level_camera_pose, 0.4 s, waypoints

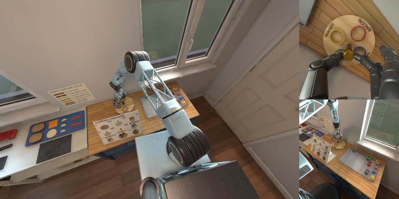R -321 1008 679, 0 100 0, -58 0 -82, 27, tips 0 -27 176, 30 95 176, 0 23 178, -30 98 175. Base. Camera 1167, 0 83 56, 100 0 0
R420752420500600500442500418027t500500500i500500500m500500500r500500500 B500500500

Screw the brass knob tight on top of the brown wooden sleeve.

R420752419500600500400500493012t500511497m500487496r500499500
